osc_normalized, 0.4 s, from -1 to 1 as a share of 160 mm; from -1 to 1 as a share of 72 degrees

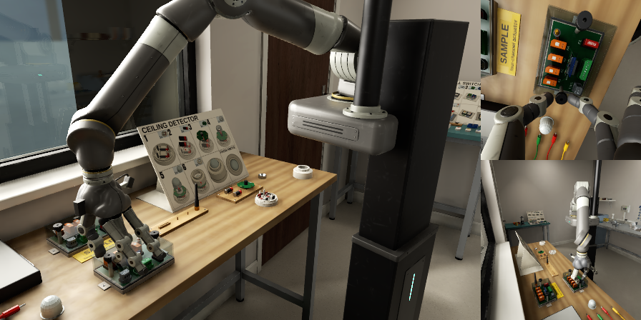R 271 614 83, 0 0 -100, -92 -39 0, 26, tips 0 -26 176, 30 124 158, 0 23 178, -30 124 157. Base. Camera -462 858 550, 71 -62 -32, -66 -75 1

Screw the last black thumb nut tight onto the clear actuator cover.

[-0.001, -0.003, 0.002, 0.000, -0.001, 0.186, 0.92, 0.000, 0.028, 0.000, 0.000, 0.000, 0.000, 0.000, 0.006, -0.005, 0.000, 0.000, 0.000, 0.000, 0.000, 0.000]
